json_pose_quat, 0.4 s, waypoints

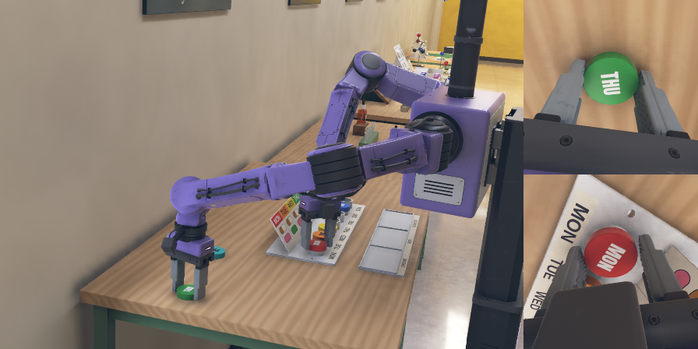R 332 122 30, 0 0 -100, 66 75 0, 55. L 492 486 7, 0 0 -100, 98 -18 0, 50. Base. Camera -181 1675 660, 38 -88 -27, -91 -42 6
{"right": {"position": [0.332, 0.122, 0.030], "rotation": [0.001, -0.353, -0.936, 0.000], "gripper": 0.055}, "left": {"position": [0.492, 0.486, 0.007], "rotation": [0.000, 0.767, 0.642, -0.002], "gripper": 0.050}, "base": [0.000, 0.000, 0.000]}

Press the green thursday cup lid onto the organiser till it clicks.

{"right": {"position": [0.332, 0.122, 0.052], "rotation": [-0.001, -0.352, -0.936, -0.001]}, "left": {"position": [0.491, 0.484, 0.031], "rotation": [-0.001, 0.768, 0.640, -0.002], "gripper": 0.037}}
